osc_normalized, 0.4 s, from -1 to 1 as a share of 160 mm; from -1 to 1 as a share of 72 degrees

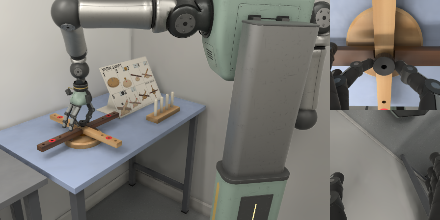R 366 -237 905, 1 0 -100, 0 100 0, 126, tips 0 -75 145, 23 74 147, 0 74 147, -23 74 147. L 326 591 922, 0 1 -100, 66 -75 0, 30, tips 0 24 145, 23 -77 145, 0 -24 147, -23 -77 145. Base. Camera -853 467 1477, 90 -19 -39, -18 -98 5

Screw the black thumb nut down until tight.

[0.000, 0.000, 0.000, 0.000, 0.000, 0.000, -1.00, 0.000, 0.000, 0.000, 0.000, 0.000, 0.000, 0.000, 0.000, 0.000, 0.000, 0.000, 0.000, 0.000, 0.002, 0.000, -0.006, -0.002, 0.161, 0.41, 0.000, 0.031, 0.001, 0.000, -0.036, -0.016, 0.000, -0.037, -0.001, 0.000, -0.040, -0.018, 0.000, 0.000, 0.000]
